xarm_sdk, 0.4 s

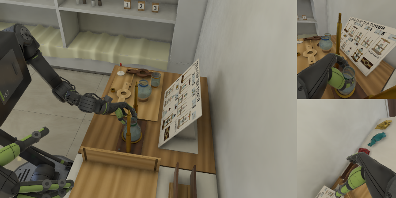R 442 -417 1306, 70 65 -29, 57 -75 -33, 96, tips 15 -12 123, 21 106 124, 4 106 125, -13 107 122, -28 104 102. L 553 47 904, 65 -28 -71, -40 -92 0, 38, tips 16 -20 125, 24 -72 126, 6 -72 126, -10 -43 56, -22 -42 51. Base. Camera 607 -656 1699, 2 73 -68, 100 4 7
right.set_servo_cartesian([442.5, -416.8, 1305.9, -130.7, -64.0, -9.2])
right.set_gripper_position(850)
right.move_thumb(14.9, -12.0, 123.1)
right.move_index(21.1, 105.7, 124.2)
right.move_middle(3.9, 106.3, 125.3)
right.move_ring(-12.5, 106.7, 121.6)
right.move_little(-28.2, 104.4, 102.2)
left.set_servo_cartesian([552.8, 47.5, 904.0, 179.8, -45.1, -23.2])
left.set_gripper_position(334)
left.move_thumb(16.0, -19.5, 124.8)
left.move_index(23.6, -72.3, 125.6)
left.move_middle(5.7, -72.2, 125.7)
left.move_ring(-9.9, -42.8, 55.8)
left.move_little(-21.9, -41.7, 51.1)
base.move(0.0, 0.0, 0.0)

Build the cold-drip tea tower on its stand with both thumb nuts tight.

right.set_servo_cartesian([442.5, -416.9, 1305.9, -130.9, -64.1, -9.1])
right.move_index(21.1, 105.6, 124.2)
right.move_ring(-12.6, 106.7, 121.6)
left.set_servo_cartesian([552.3, 47.2, 898.9, 180.8, -43.9, -23.9])
left.set_gripper_position(201)
left.move_thumb(18.1, -40.2, 120.5)
left.move_index(22.6, -61.8, 123.6)
left.move_middle(5.6, -63.2, 123.3)
left.move_ring(-10.2, -42.2, 56.0)
left.move_little(-21.4, -41.3, 51.1)
base.move(0.0, 0.3, 0.0)
